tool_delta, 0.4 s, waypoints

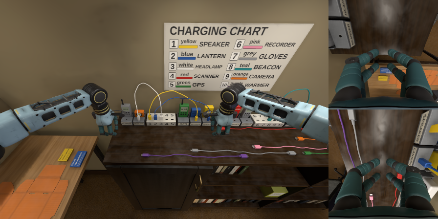R 259 511 395, 1 100 0, -4 1 100, 12, tips 19 -14 131, 19 14 131, -19 15 131, -19 -14 131. L -254 512 396, 1 100 1, 1 1 -100, 18, tips 19 17 131, 19 -17 131, -19 -17 131, -19 17 131. Base. Head 0 43. Camera 576, 0 68 73, 100 0 0

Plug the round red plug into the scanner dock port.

R497500501500500500501t500500500i500500500m500500500r500500501 L504500499500500500499i500500500m500500500r500500499 B501449500
